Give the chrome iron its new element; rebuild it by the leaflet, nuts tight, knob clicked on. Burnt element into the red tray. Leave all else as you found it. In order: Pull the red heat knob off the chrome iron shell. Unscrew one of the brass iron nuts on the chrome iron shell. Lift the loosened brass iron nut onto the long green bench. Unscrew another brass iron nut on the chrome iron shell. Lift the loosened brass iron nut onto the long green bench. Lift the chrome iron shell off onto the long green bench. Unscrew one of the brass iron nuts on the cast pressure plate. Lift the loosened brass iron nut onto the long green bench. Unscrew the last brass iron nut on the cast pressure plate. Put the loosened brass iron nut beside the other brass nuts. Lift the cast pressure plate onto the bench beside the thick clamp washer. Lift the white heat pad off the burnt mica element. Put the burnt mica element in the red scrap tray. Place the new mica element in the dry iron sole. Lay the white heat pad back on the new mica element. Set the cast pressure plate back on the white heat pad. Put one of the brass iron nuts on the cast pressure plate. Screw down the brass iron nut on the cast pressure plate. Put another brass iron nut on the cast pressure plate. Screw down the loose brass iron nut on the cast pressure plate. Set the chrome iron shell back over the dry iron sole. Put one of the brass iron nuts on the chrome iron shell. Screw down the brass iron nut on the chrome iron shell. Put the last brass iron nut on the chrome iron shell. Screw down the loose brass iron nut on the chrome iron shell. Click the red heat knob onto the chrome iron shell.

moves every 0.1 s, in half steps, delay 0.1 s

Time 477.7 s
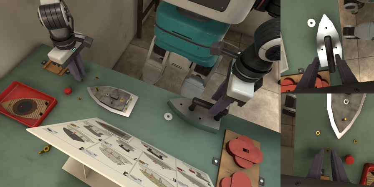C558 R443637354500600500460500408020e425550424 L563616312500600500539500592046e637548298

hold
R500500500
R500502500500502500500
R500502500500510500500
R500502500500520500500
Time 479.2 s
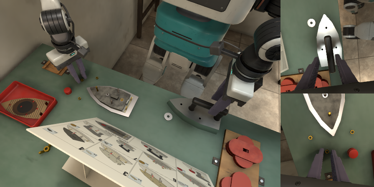C558 R443641353500600500431500428020e425551422 L563616312500600500539500592046e637548298

R500500500
R500500500498500500480
hold
hold
hold
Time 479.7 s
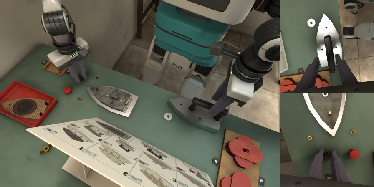C558 R443642353500600500431500428020e424552423 L563616312500600500539500592046e637548298

hold
hold
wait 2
R500494500
R502486500
R511468494500492500500
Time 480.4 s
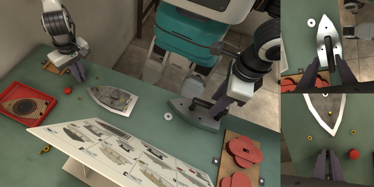C558 R443642353500600500431500428009e424552423 L563616312500600500539500592046e637548298

R521452485502484500500
R539452473502470500500
R554458464500456500500
R561462458500450500500
R562466458500452500500
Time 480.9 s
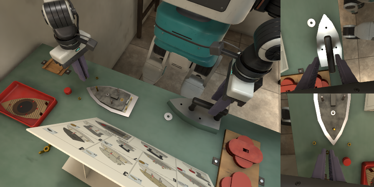C558 R451631348500600500449500414009e426548417 L563616312500600500539500592046e637548298

R561480458500454500500e518482441
R555494461500454500500e520488442
R548512467500460500500e518502449
R541524473500468498500e515508458
R530532479500476498500e511516467
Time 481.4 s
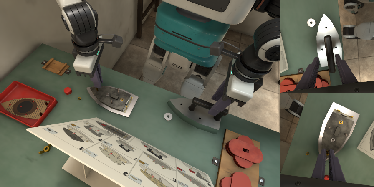C558 R467627337499600500490500401009e431545401 L563616312500600500539500592046e637548298

R523532485500482500500e509514476
R514520489498490500500e505508487
hold
hold
hold
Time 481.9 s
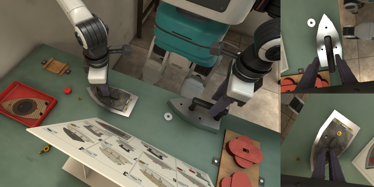C558 R472633333500600500504500400009e433547395 L563616312500600500539500592046e637548298

R498502500
R498506502
R498512502500498500500
R500516500
R500510498500500500500
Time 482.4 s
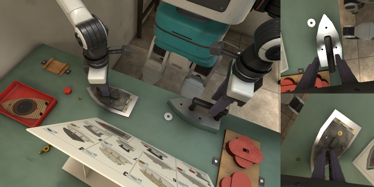C558 R472635334500600500505500400009e433548395 L563616312500600500539500592046e637548298

hold
hold
R498500502500550500500
R498500502500600500500
R500500502500616500500
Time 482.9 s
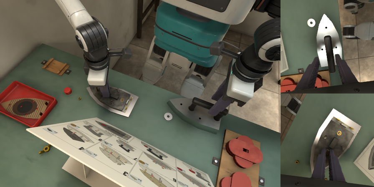C558 R472636334500600500490500401009e433549395 L563616312500600500539500592046e637548298

R500500502500608500510e502490500
R500500502500566500506
R498500500500522500500
hold
R500500500500492500500
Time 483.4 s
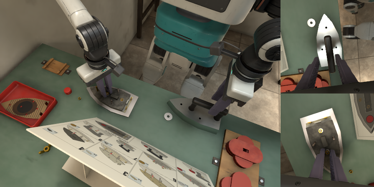C558 R472636334500600500425500433019e433547395 L563616312500600500539500592046e637548298

R502500500500450500500
R500500498500406500500
R498500498500388500500
R500500498500392500492e502498498
R502500498500432500500
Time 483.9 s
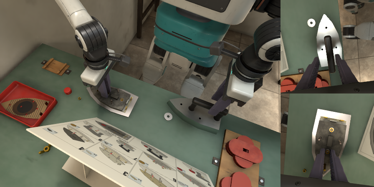C558 R472636334500600500475500403015e433549395 L563616312500600500539500592046e637548298

R502500500500476500500
hold
R500500502500508500496
R500500502500550500500
R502500502500594500500
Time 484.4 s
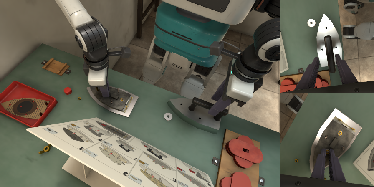C558 R472636334500600500503500400010e433548395 L563616312500600500539500592046e637548298

R502500502500614500500
R502500502500608500510
R502500500500566500505
R500500498500514500500
R500500498500454498500e500498500
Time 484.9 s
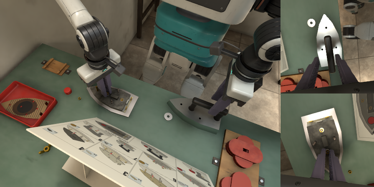C558 R472636334500600500427500432014e433548395 L563616312500600500539500592046e637548298

R500500500500408498500
R498500498500388500500
R498502498500392500492
R500500498500432500500
R500500500500476500500
